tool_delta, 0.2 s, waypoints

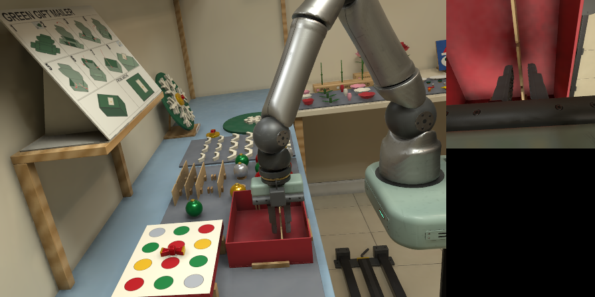R 62 495 767, 0 100 -1, 100 0 -10, 20. Base. Camera 551, -5 35 94, 99 14 0

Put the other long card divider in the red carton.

R500500493500500500500
